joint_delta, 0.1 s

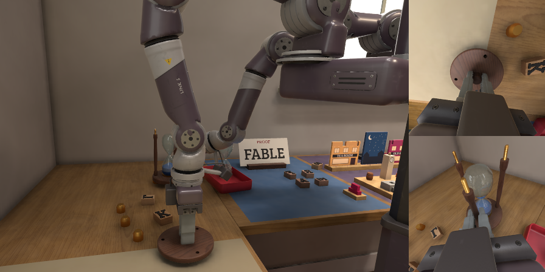R joints -56 87 15 59 40 -44 -14, 475 249 106, 79 36 -50, 41 -91 0, 12. L joints 64 64 35 97 0 -16 0, 169 417 36, 0 0 -100, 90 -44 0, 20. Torso joints 898. Base. Camera -255 704 365, 77 -60 -21, -61 -79 3

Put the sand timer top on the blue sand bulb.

R501503498496499503499488 L480447503544501506494480 B500500500
